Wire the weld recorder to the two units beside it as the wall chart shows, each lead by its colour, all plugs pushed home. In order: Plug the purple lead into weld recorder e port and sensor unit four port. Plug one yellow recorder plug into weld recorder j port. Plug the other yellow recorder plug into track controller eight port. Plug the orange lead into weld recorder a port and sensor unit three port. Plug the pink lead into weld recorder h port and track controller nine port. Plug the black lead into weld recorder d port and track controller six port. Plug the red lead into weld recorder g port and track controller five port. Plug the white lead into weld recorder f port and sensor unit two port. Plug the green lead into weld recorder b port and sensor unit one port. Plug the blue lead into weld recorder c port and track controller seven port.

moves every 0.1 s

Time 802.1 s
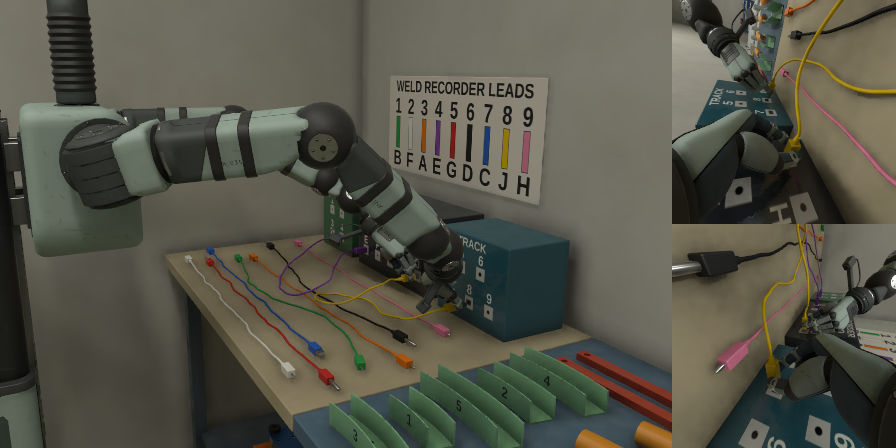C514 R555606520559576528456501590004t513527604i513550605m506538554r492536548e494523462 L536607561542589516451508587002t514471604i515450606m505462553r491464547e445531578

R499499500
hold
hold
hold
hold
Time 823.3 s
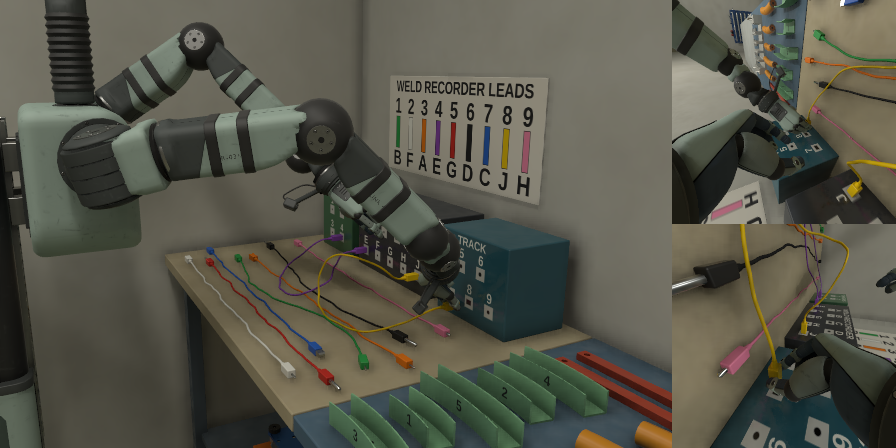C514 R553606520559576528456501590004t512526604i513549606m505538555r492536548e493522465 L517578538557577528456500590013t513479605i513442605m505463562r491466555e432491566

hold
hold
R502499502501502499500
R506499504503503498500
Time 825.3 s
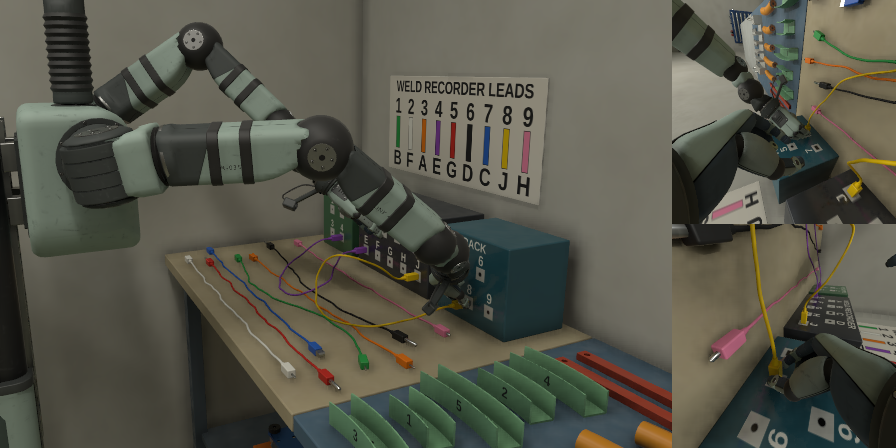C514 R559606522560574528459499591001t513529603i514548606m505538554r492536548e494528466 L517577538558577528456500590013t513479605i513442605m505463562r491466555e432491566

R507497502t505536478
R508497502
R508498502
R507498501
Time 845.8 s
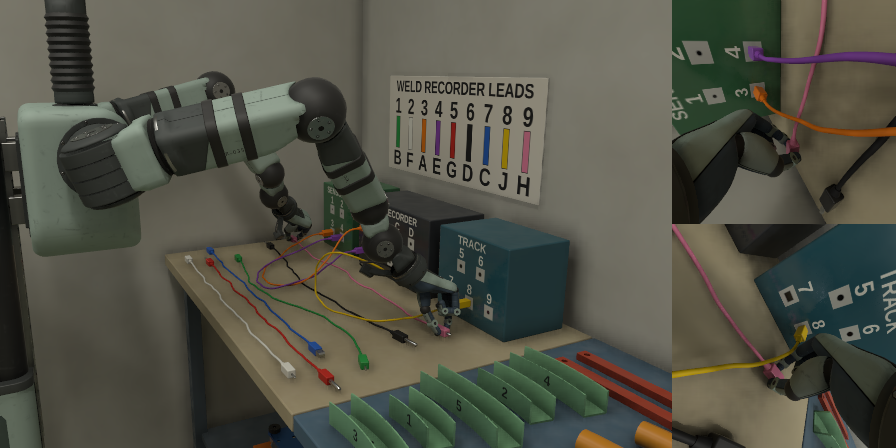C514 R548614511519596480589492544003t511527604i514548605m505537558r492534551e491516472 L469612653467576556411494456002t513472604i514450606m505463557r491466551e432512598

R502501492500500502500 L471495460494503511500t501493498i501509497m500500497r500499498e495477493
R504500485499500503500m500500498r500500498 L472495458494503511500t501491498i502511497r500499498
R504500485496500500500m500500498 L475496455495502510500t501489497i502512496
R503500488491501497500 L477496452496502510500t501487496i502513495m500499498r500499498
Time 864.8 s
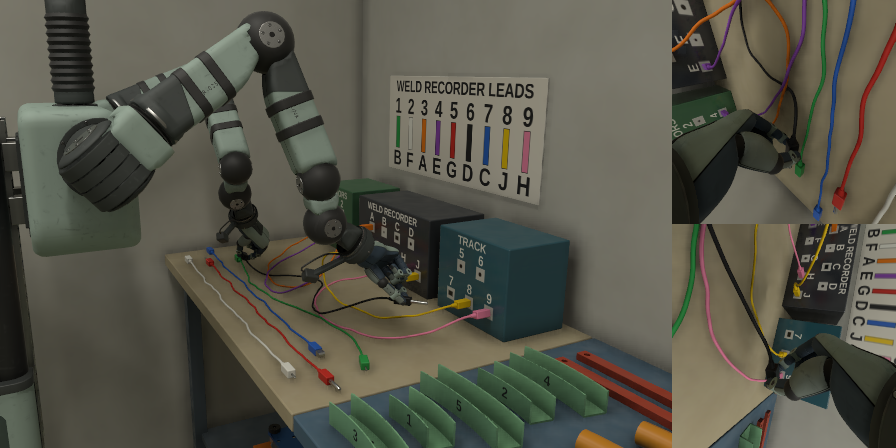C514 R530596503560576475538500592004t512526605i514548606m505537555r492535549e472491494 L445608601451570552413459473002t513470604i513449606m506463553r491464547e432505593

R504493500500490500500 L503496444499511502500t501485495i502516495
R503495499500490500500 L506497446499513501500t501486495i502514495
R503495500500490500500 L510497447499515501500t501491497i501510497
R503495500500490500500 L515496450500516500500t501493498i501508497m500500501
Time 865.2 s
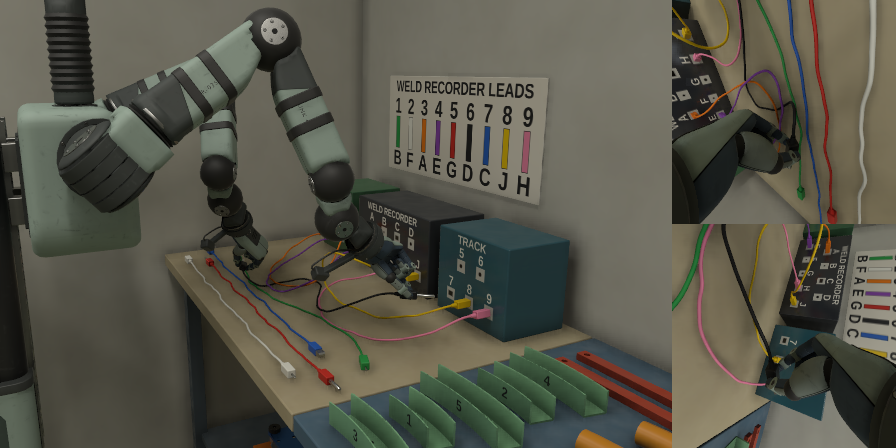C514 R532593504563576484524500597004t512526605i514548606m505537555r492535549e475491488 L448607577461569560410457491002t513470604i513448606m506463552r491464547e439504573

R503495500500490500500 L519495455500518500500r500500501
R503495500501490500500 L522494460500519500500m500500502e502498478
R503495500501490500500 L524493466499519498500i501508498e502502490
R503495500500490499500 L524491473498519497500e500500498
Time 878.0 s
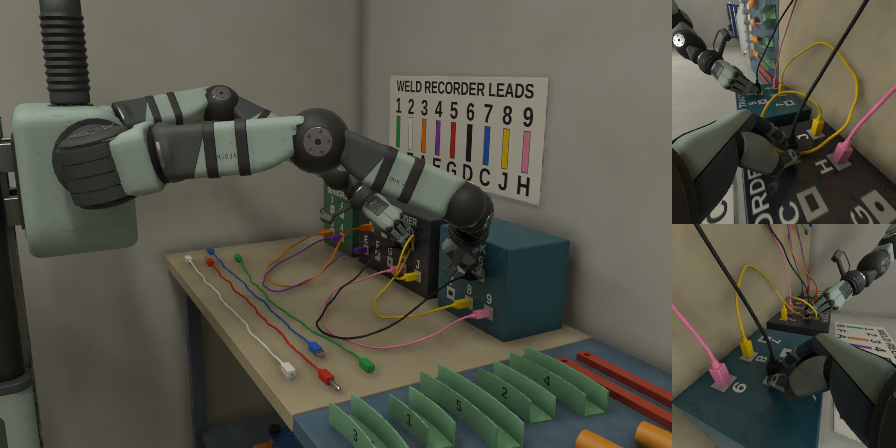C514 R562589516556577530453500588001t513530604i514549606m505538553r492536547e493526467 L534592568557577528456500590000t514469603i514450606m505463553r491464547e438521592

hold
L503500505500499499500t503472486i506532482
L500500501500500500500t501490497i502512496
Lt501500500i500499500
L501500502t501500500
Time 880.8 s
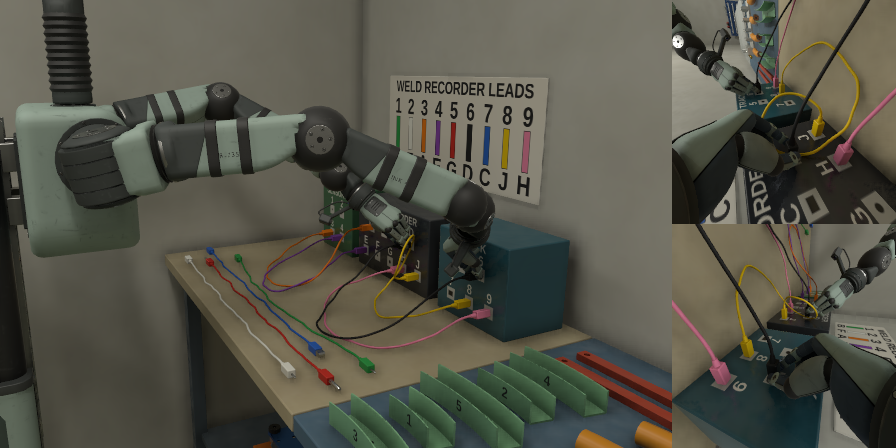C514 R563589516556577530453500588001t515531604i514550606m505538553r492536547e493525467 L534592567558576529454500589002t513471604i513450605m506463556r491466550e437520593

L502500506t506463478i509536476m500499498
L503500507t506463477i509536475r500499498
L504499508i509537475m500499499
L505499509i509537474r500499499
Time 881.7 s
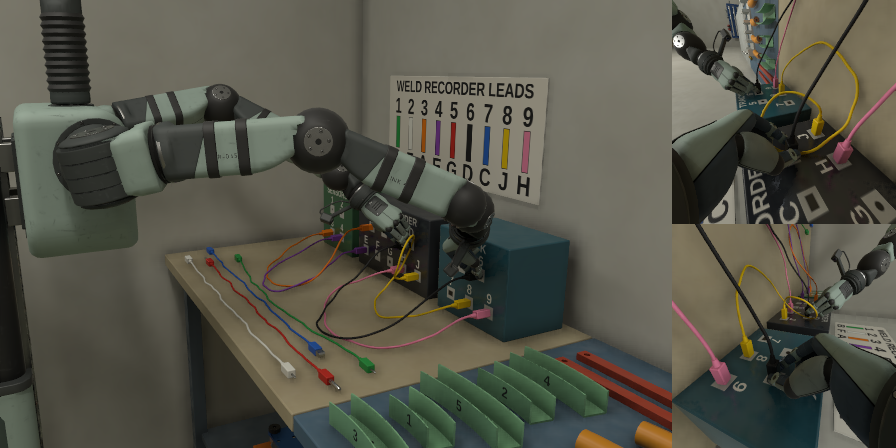C514 R563589516556577530453500588001t514531604i514550606m505538553r492536547e493526467 L534592568558577528456500590000t514469603i514450605m506462553r491464547e437521592

L506500507
hold
hold
L506500508
L507500509
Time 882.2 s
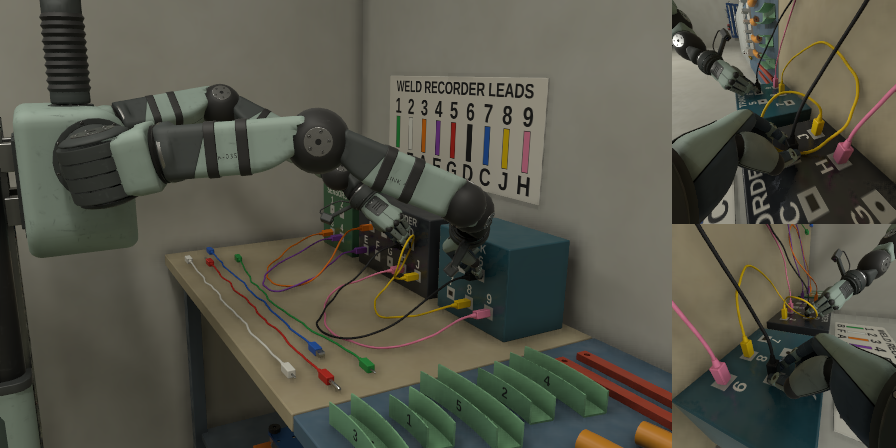C514 R563589516556577530453500588001t514531604i514550606m505538553r492536547e493526467 L534592568557577528455500590000t514469604i514450605m506462553r491464547e437521592

L507500511
hold
Rt502535478i509457468 L507500512
L506500512
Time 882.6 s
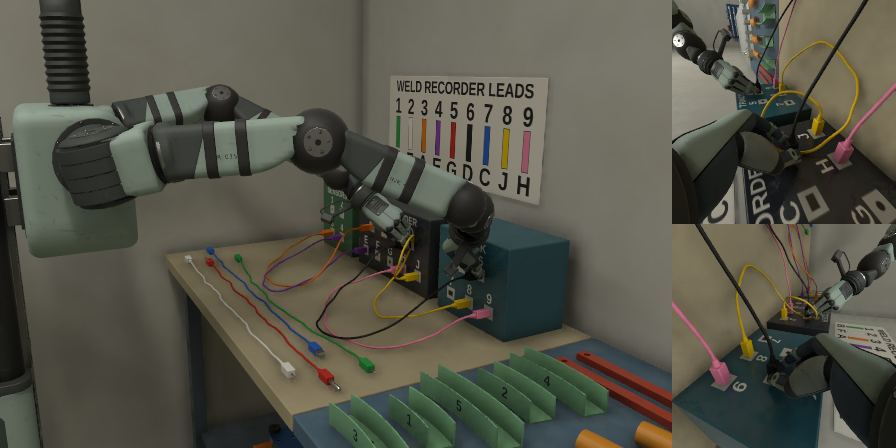C514 R563589516556577530453500588001t514531604i514550606m505538553r492536547e493526467 L535592568557577528456500590000t515469604i514450605m506462553r491464547e438521592

L507501511
L507501510
hold
hold
L503500506500499499500t501480491i503522490
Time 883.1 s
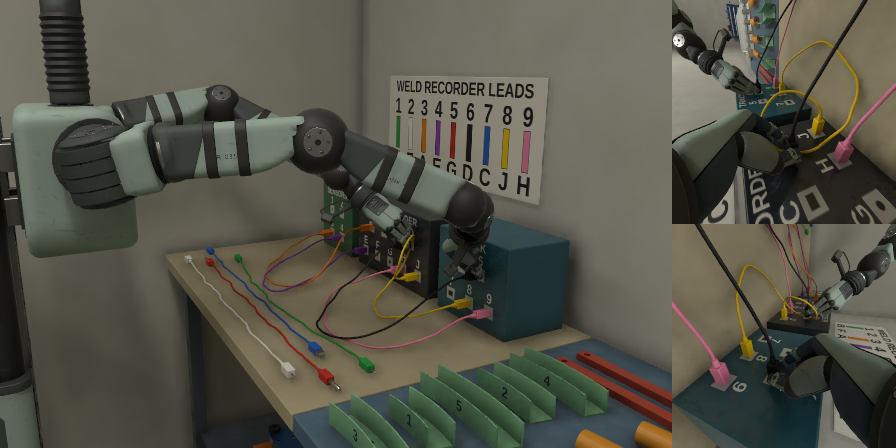C514 R563589516556577530453500588001t514531604i514550606m505538553r492536547e493526467 L535592568558577528456500590000t515469603i514449605m506462553r491464547e438521592

L500500502500500500500t500499500i500501500
L500501501t500501500i499500500
Li499500500
L499501500500498499500t500500499i499500499
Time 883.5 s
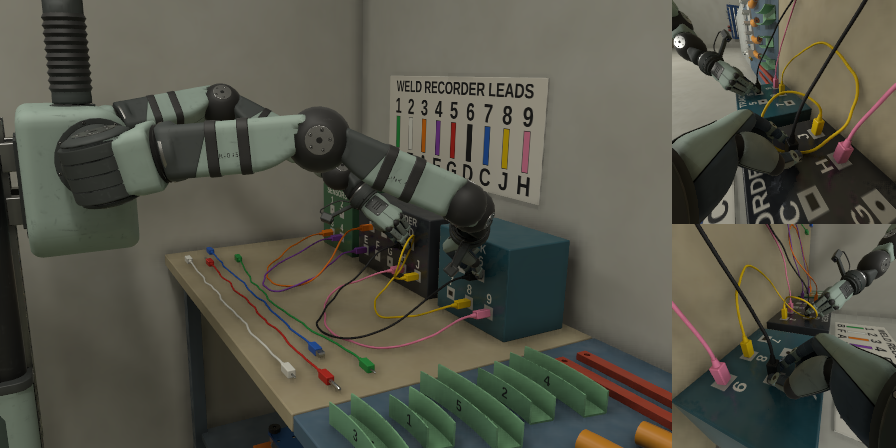C514 R563589516556577529453500588001t514531604i514550606m505538553r492536547e493525467 L534592568558577528456500590004t515471604i514447606m506462553r491464547e437520592

L497500499501498499500t500500499i500500499
Rt501535479 Lt500504500i500496500
Lt499508501i500494500m500501504r500501504
Lt498507501i499495500m500502506
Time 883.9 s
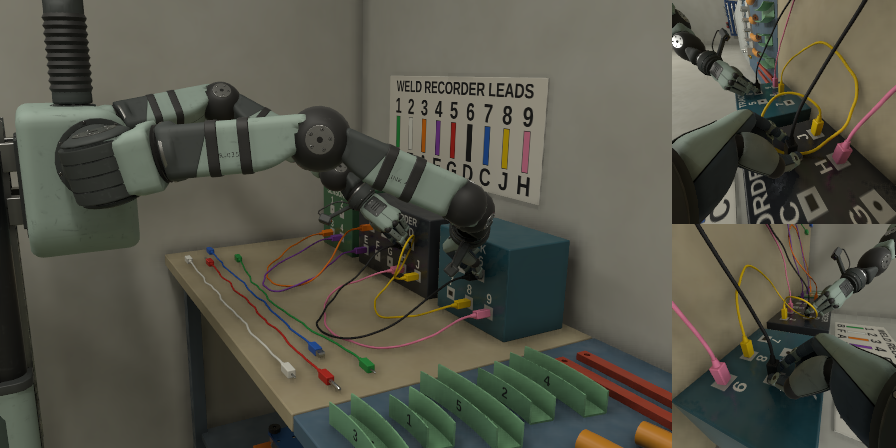C514 R563589516556577530453500588001t514531604i514550606m505538553r492536547e493525467 L534592568558576530454500589009t515475604i514444605m506463554r491464548e437519592

Li499498500m500501506r500501504
Lt498498500i499502500m500500506r500501506
Lt499494500i500505500
Li500505500
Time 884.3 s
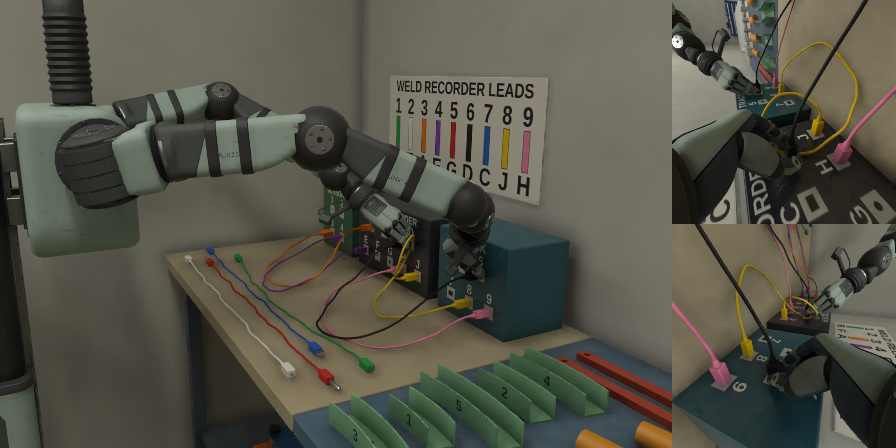C514 R563589516556577530453500588001t514531604i514550606m505538553r492536547e493525467 L534592567558576530454500589012t513477604i512442605m506464561r491466554e437519592

Lt500496500i500505500
Lt500496500i500505500
Lt500496500i501505500
Lt500496500i500501500
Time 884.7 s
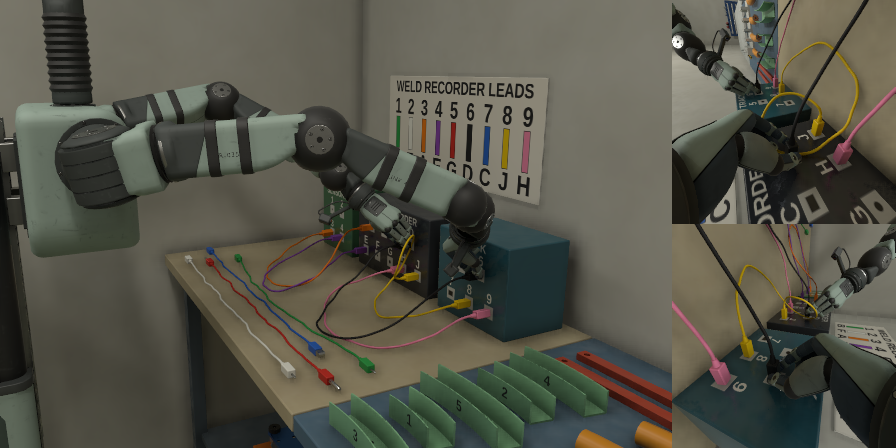C514 R563589516556577530453500588001t514531604i514550606m505538553r492536547e493525467 L534592567558576530455500589004t513472605i513448606m506464562r491466556e437519592

Lt500497499i501505499
Lt501492497i502510497m500500498r500500498
Lt501487495i502516494m500500497
Li502515494r500500497
Lt501486495i502515494m500500497
Lr500500498
Lm500500497r500500498
Lr500500498
Lt502482493i503518493m500500497r500500498
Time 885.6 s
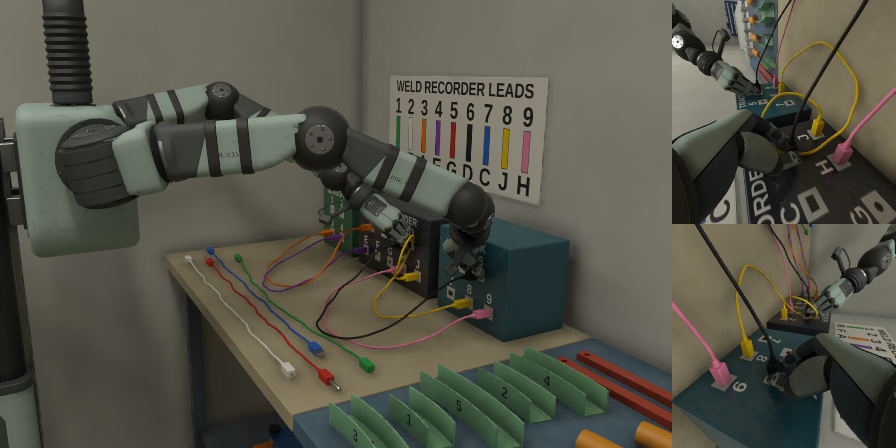C514 R563589516556577530453500588001t514531604i514550606m505538553r492536547e493525467 L534592567558576530455500589002t513471604i513449605m506463556r491466551e437519592

L501500503t504470485i506529484r500500498
L502500506t506462477i509537476r500499498
L503500507i509537475m500499498r500499498
L504499508t506463477
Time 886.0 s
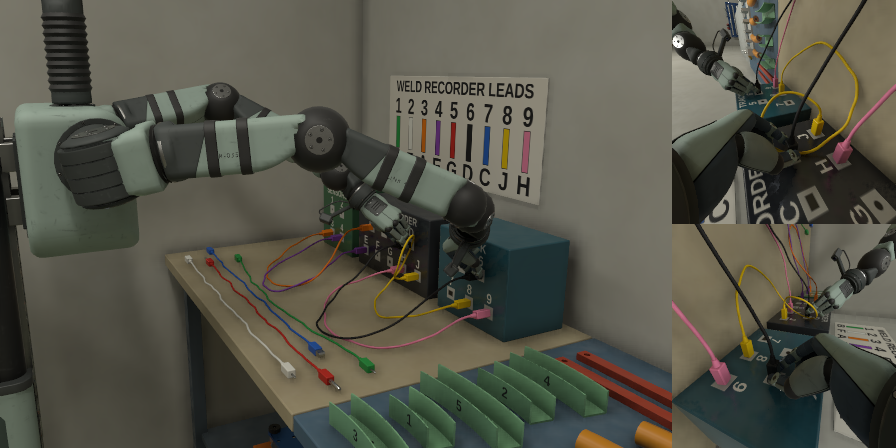C514 R563589516556577530453500588001t514531604i514550606m505538553r492536547e493525467 L534592568558577529455500589000t513469604i513449605m506463554r491465548e437520592

L505499508i509538474r500499499
Rt500535479 L505500509t505464477r500499499
L505501510
hold
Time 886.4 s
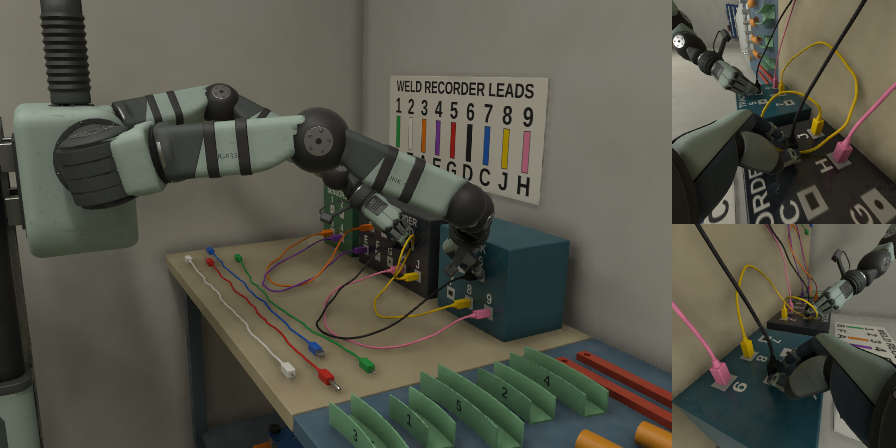C514 R563589516556577530453500588001t514531604i514550606m505538553r492536547e493526467 L534592568558577528456500590000t514468603i513449605m506462553r491464547e437520592

L506501508
L506501507
L506500507
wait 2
L503501504500499499500t502471483i507534480
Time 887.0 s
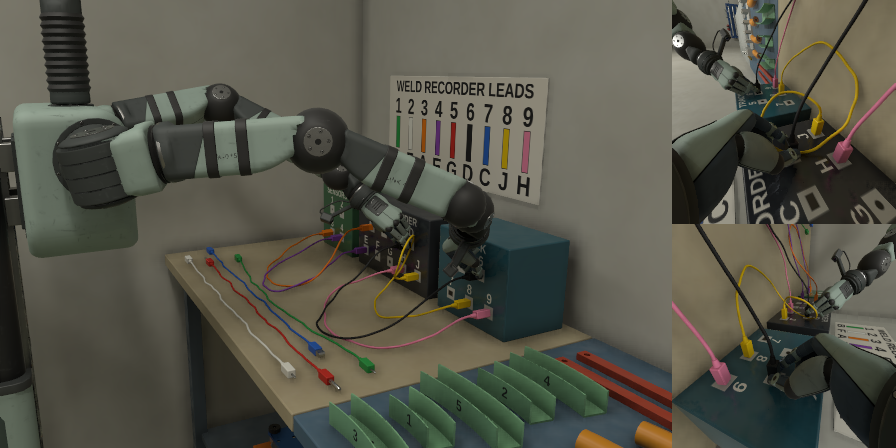C514 R563589516556577529453500588001t514531604i514550606m505538553r492536547e493526467 L534592568557577528456500590000t515468604i513449605m506462553r491464547e438521592

L499501501500500500500t501476488i505529485
L494501499t500479490i504525488
L489501496t501481492i504522490
Rt505537477i509458471 L485501493t502483493i503521491
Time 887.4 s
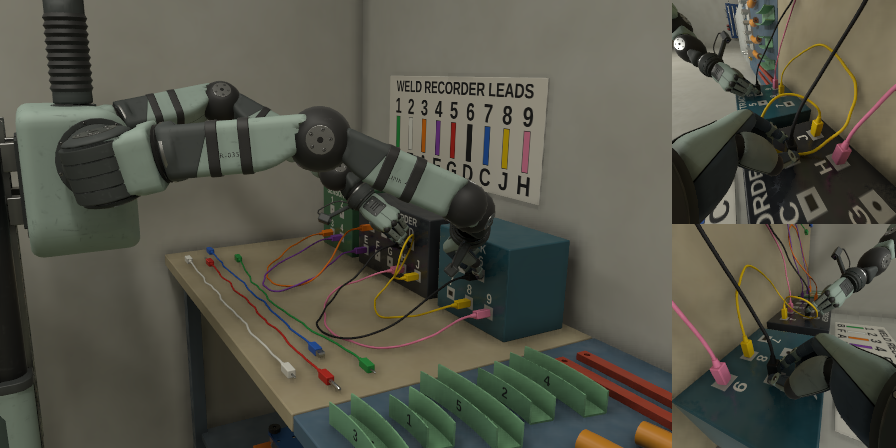C514 R563590516556578530453500588001t514531604i514550606m505538553r492536547e493525467 L533592567558576529455500589001t510469603i513449606m506462553r491464547e437519593

L480499490t504485494i503520492e493493509
L477492490t507485495i503518493e491488510
L477484491t505487495i500514494
L476473491t503492497i499510496
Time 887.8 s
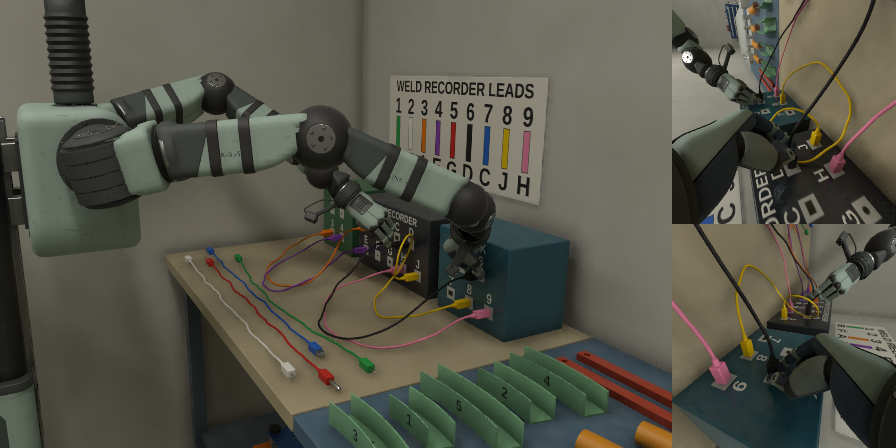C514 R563589516556578530453500588000t515531604i514551606m505538553r492536547e493525467 L525590564557577529455499589000t512464602i516455604m506462553r491464547e433513597

L476461490
L482455489i501516494
R494496499500500499500 L495497499500500499500t500498500i502521492
L495499497500500498500
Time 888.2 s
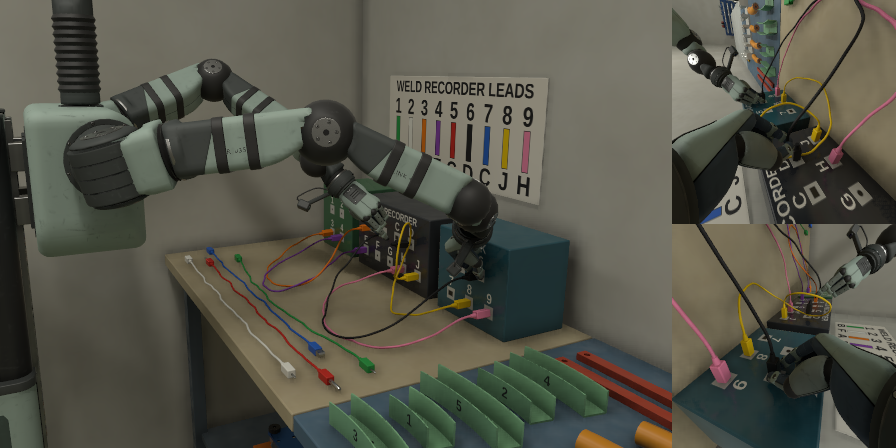C514 R563589516555578530453500588000t516532603i514552606m505538553r492536547e493522467 L523588566554578532453496588000t514457599i513445607m506462553r491464547e431508597

Lt500499500
hold
hold
hold
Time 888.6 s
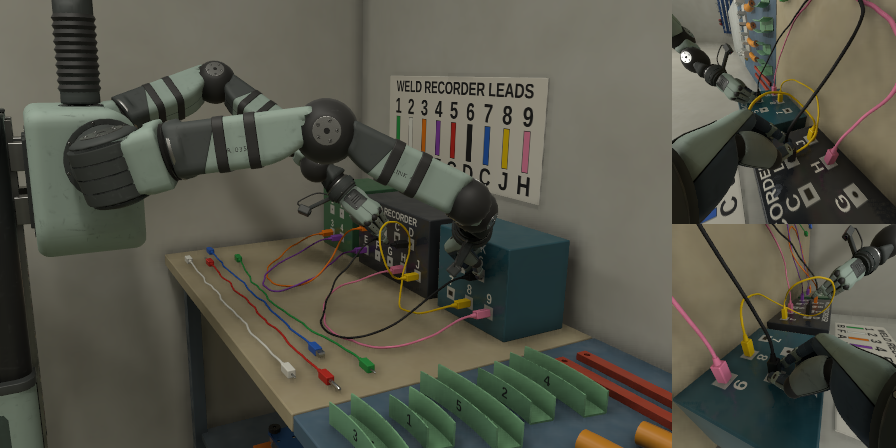C514 R563589516555578530452500588000t515532603i513552606m505538553r492536547e493522467 L522588566554577533452495588000t514457600i513445607m506462553r491464547e431508597

hold
hold
Lt500498500
hold
L492487495498502498500t501500500i503521493
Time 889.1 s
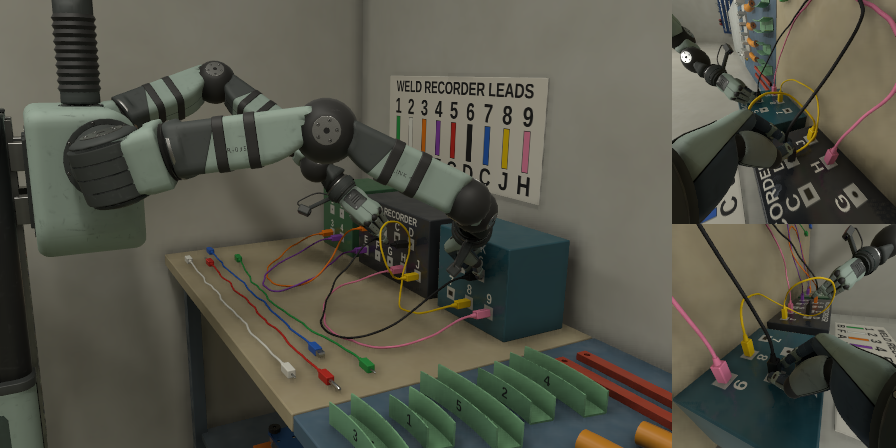C514 R563589516555578530452500588000t515532603i513552606m505538553r492536547e493522467 L522588566554577533452495588000t514456600i513445607m506462553r491464547e430508597

L493487494t500508502i502513496m500500503r500501503
L494488493497503498500t499518504i501503498m500502505r500502506
L495489492497503497500t499521504i501499498m499501508r500501505
L496489490497503496500r500500505
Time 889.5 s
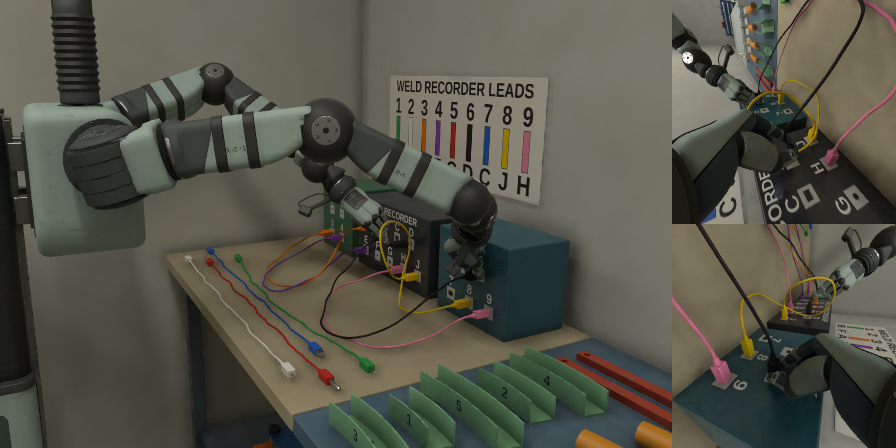C514 R563589516555578530453500588000t515532603i513552606m505538553r492536547e493522467 L523588566555577531454497589006t513470604i513441607m506464558r492466552e431509597

L497489488496504497500i500502497r500501503
L497489487496504497500i499503497m500500502
L496489488i499503497
Li499503498m500500501
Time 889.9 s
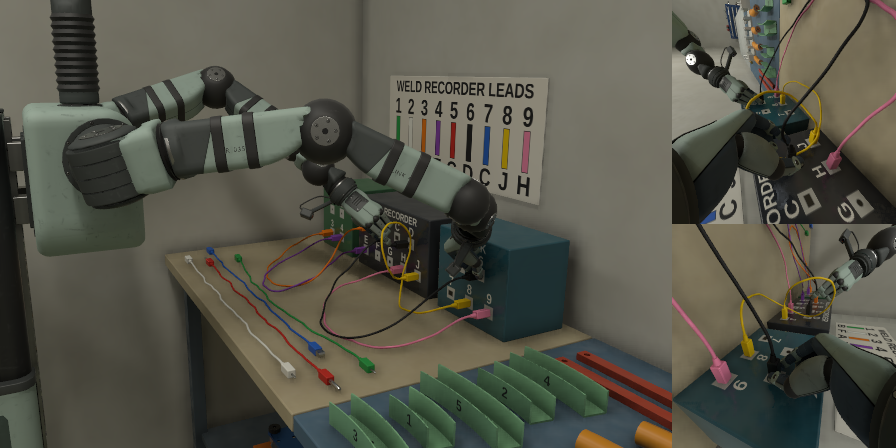C514 R563589516555578529453500588000t515532603i513551606m505538553r492536547e493522467 L524589566557577529455499589013t513478605i513442605m505464562r492467555e431510598

hold
hold
hold
hold
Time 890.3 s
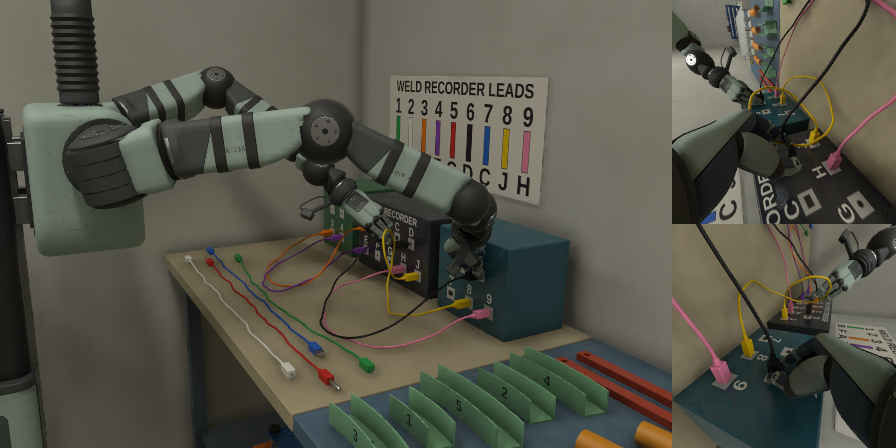C514 R563589516555578530453500588000t515532603i513552606m505538553r492536547e493522467 L524589565557577529455500589013t513479605i513443605m505464562r492467555e431511597

Li500502499
hold
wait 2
L496489488
L498491487
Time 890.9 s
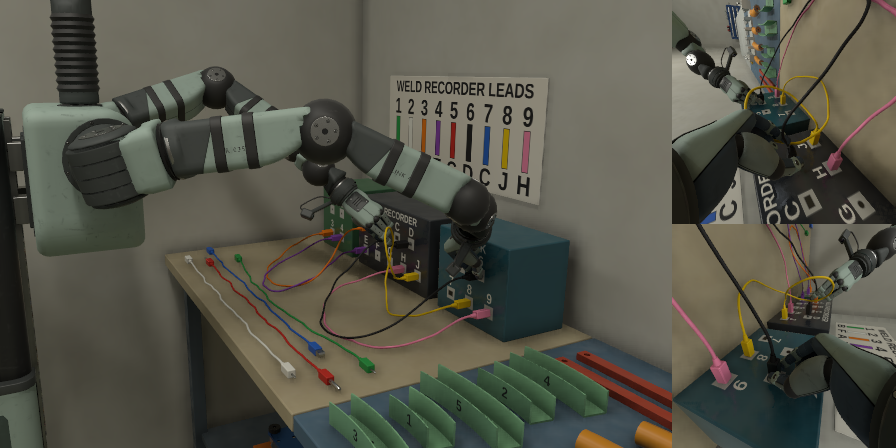C514 R563589516555578529453500588000t515532603i513552606m505538553r492536547e493522467 L524589565557577529455500589013t513479605i513443605m505464562r492467555e432511597

L499492486
L501501496i500499501
L503504499
L502504499i500499501
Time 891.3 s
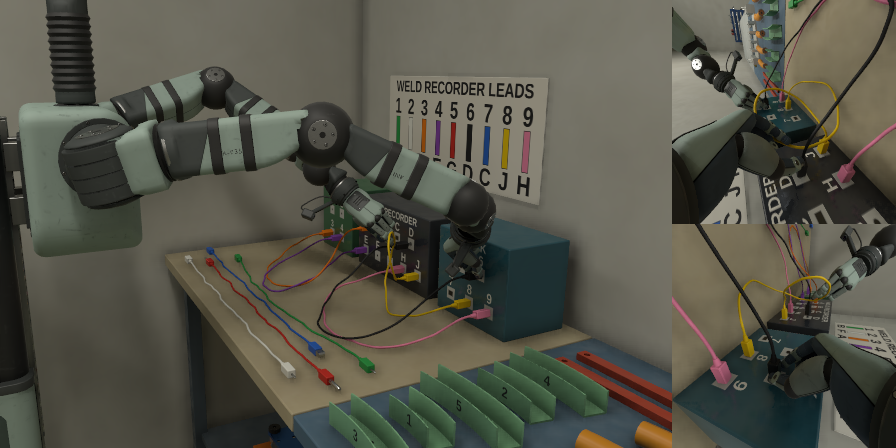C514 R563589515556578530453500588000t514532603i513552606m505538553r492536547e493523467 L525588561558577527457502590013t513479605i513443605m505464562r492467555e433511596

L500501498
L499499499
hold
hold
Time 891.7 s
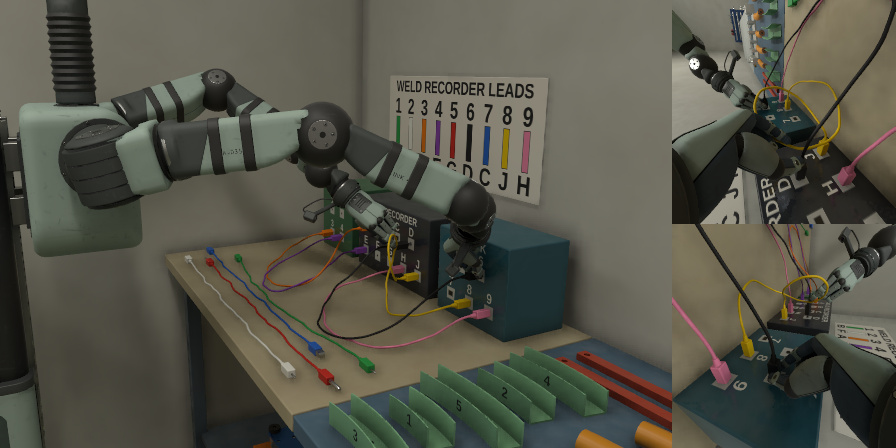C514 R563589515556578530453500588000t514532603i513552606m505538553r492536547e493523467 L526589560559577526457502590013t513479605i513443605m505464562r492467555e433512595

hold
hold
L497498500
Rt505535477 L496497500
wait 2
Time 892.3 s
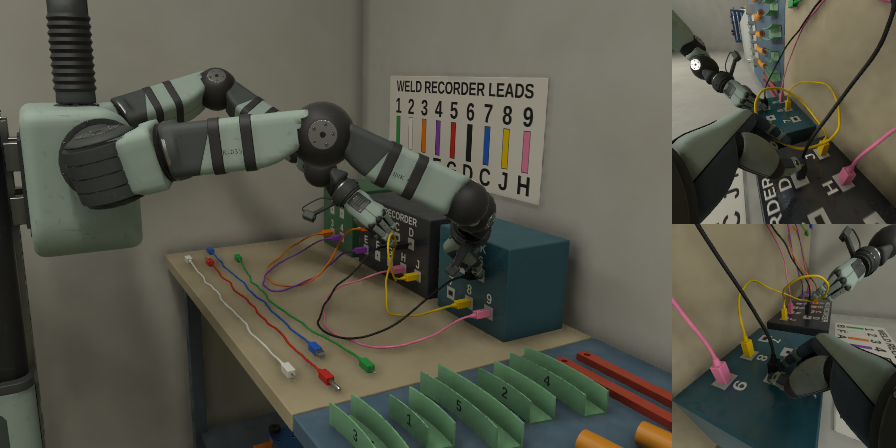C514 R563589516556577530453500588000t515532603i513552606m505538553r492536547e493523467 L525588560559577526457502590013t513479605i513443605m505464562r492467555e433512595

hold
L501502506
L504505512501499501500
L506505512
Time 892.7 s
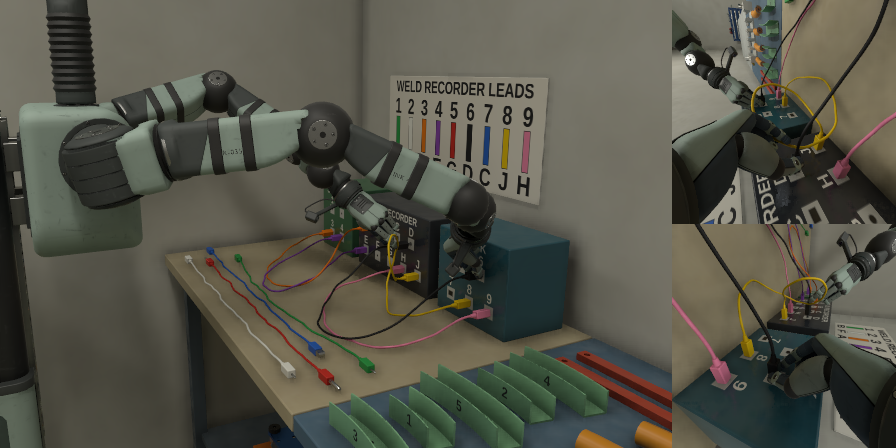C514 R563589516556578530453500588000t515532603i513552606m505538553r492536547e493523467 L527590563558577528456501590013t513479605i513443606m505464562r492467555e434513595

L508503509e504513499
L508503507
L508502506
L504501504
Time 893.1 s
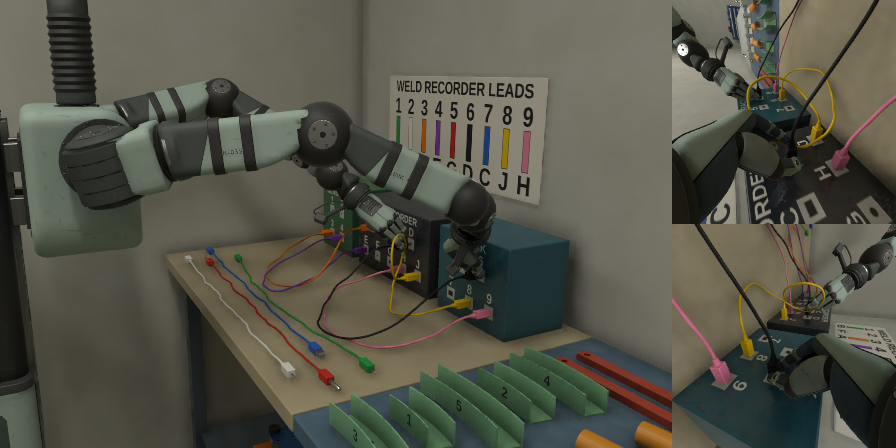C514 R563589516556578530453500588000t515532603i513552606m505538553r492536547e493523467 L531592566557577528456500590013t513479605i513443606m505464562r492467555e435517595

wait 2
Lt500498500i500502500
L498498500t500494500i500506500
hold
Lt500495500i500506500
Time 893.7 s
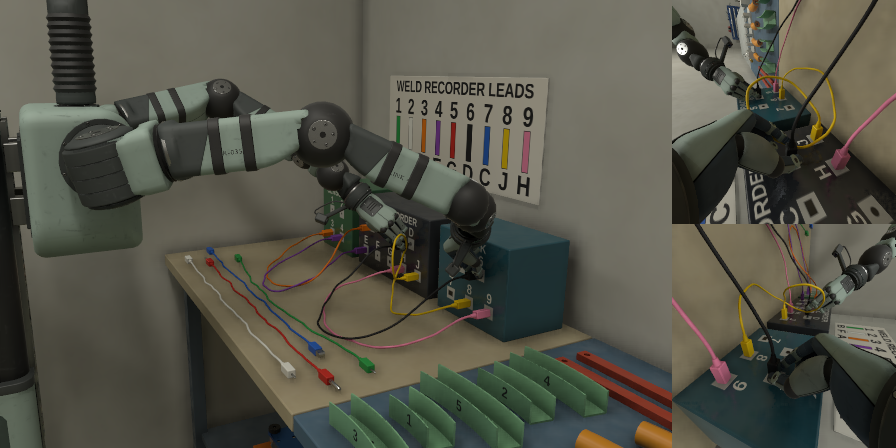C514 R563589516556577530453500588000t515532603i513552606m505538553r492536547e493523467 L531592566557577528456500590008t513475605i513446606m505464562r492467555e435518594

Lt500495500i501506500
Lt500499499i500503499
Lt500492498i501509498m500500499
Lt501486496i502514495m500500497r500500498
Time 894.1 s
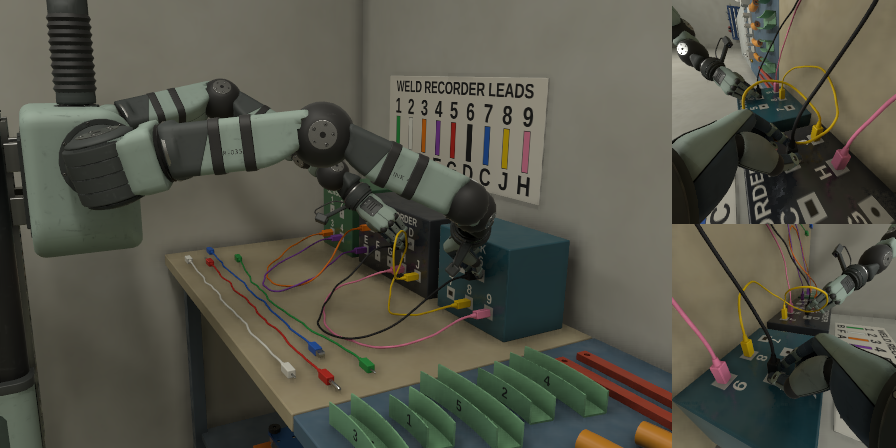C514 R563589516556577530453500588000t515532603i513552606m505538553r492536547e493523467 L532592566557577528456500590004t513473605i513449606m505464562r492467555e435517594

Lt501483495i503517494
Lm500500497r500500497
Lm500500497
Lr500500498
Lm500500497r500500498
L498499501t502480492i503520491r500500498
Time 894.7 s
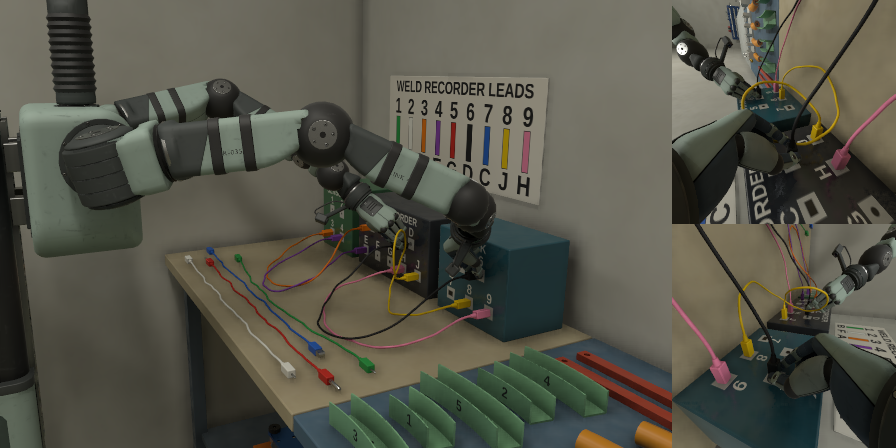C514 R563589516556577530453500588000t515532603i513552606m505538553r492536547e493523467 L531592566557577528456500590002t512471605i514450606m505463556r492467551e435517594

L500499503t504468484i506531482m500500497r500499498
L502499505t506460476i507539473r500499498
L503499505t505461475i505539472m500499498
L504498507i507539472r500499498
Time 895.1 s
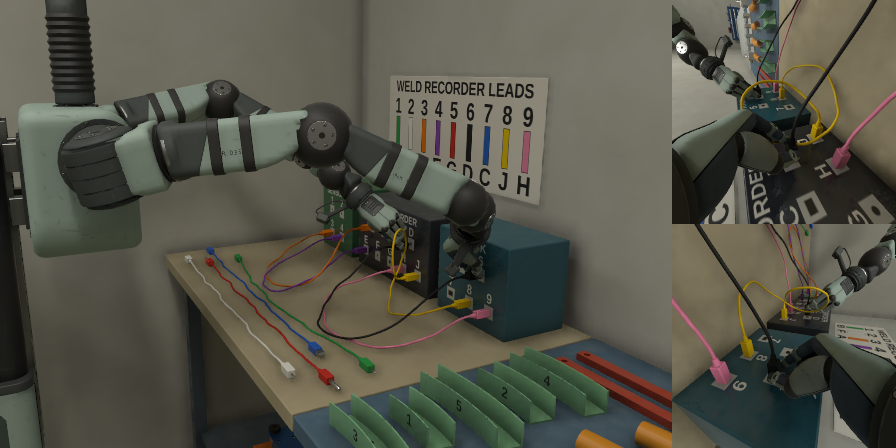C514 R563589516556577530453500588000t515532603i513552606m505538553r492536547e493524467 L532592567557577527457500590000t513470604i514450606m505463554r492466549e436518594

L505498508m500499499
L505498508i508540472r500499499
L504498508
L503498508
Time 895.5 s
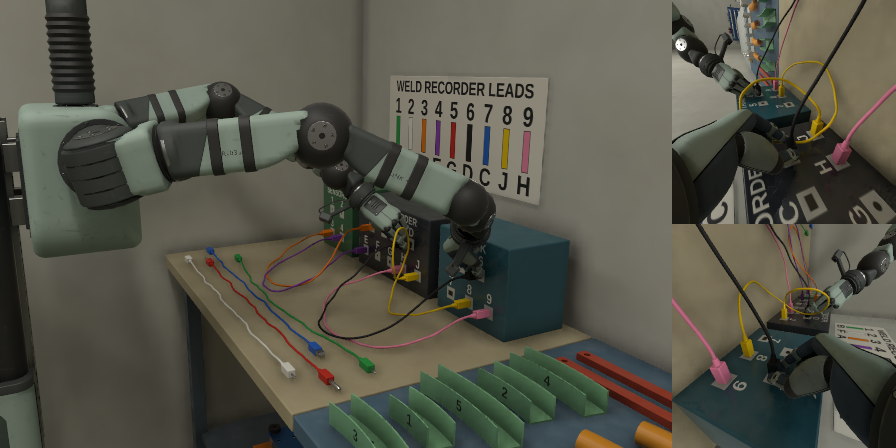C514 R563589516556577530453500588000t515532603i513552606m505538553r492536547e493524467 L534592568557578527457500590000t513468603i514449606m505462553r491464547e436519594

L502498508
hold
L502499506
L503499504
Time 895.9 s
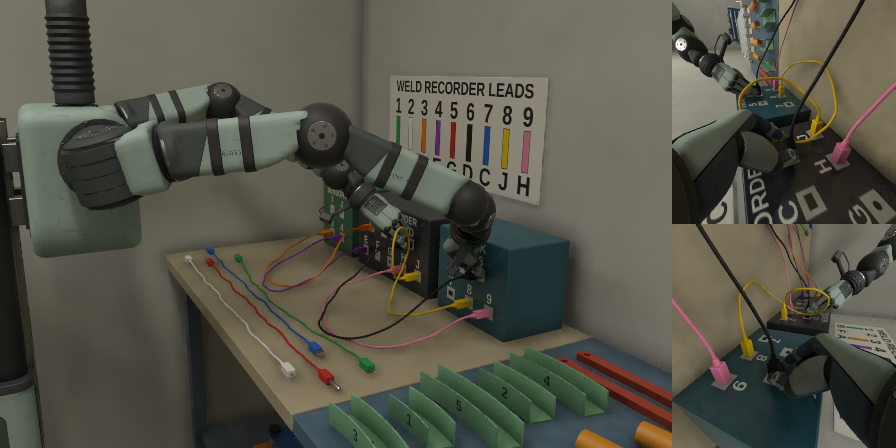C514 R563589516556577530453500588000t515532603i513551606m505538553r492536547e493524467 L534592568557578527457501590000t513468603i514448606m505462553r492464547e436519594

hold
Rt506535477
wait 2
R496497499500500501500t502520491i504475489 L501498504500499499500t505467481i507538476
R494497498t499500500i499500500 L500499503t502485493i503521490m500502503r500501503
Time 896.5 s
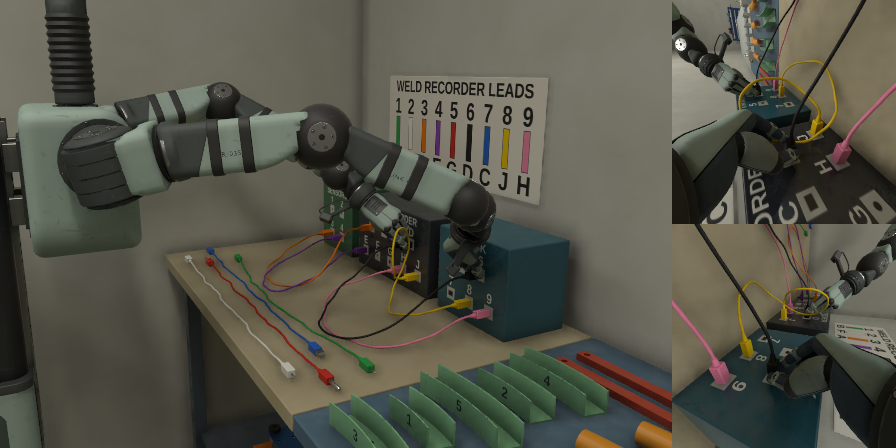C514 R563589516555578530452500588001t516531604i514551607m505538553r492536547e493524467 L534592568557578527457501590000t513468604i514449606m505462553r492464547e436519593

R493497497500499501500i499501500 L499499502500500500500t500509500i500496498m500501507r500502507
R492496496t500500499i499501500 L497497501t500517501i499487500m500501508
R489489494 L491490498t500519501i499485500r500500505
R483482493t500499499i500500499 L483482495t500513501i499488500
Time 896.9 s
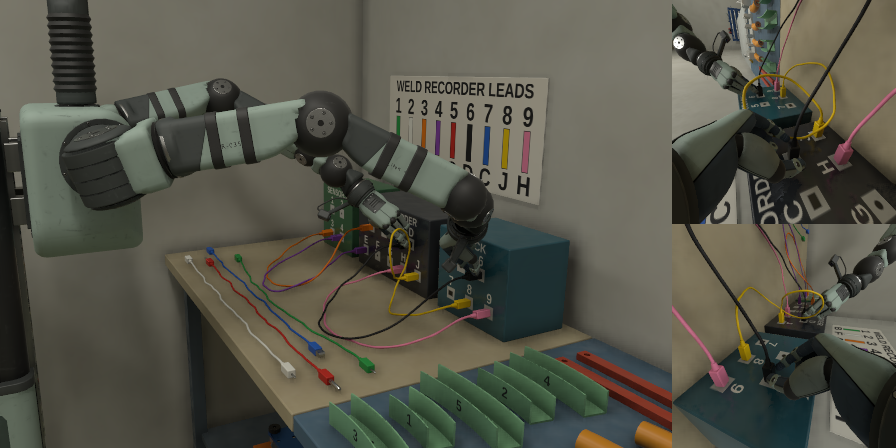C514 R561587514555578531452499588003t515530603i512554607m505538553r492536547e492520467 L533590567557578527457500590018t513482604i513438605m505464561r492466554e436517594

R476477489499504500500t500495500i500504499 L473477497500495500500t500505500i500496500m500500501
R471477485499509500500t499492501i500506499m500501503r500499504 L465477501500490500500t499500500i500501500m500500501r500500501
R471484484500514500500t499489501i500508499m500499505 L463484508500486500500t500499500e480478515
R474492485500517500500t498488501i500508500m500497505r500499504 L464492514500483500500i500501500e482485514
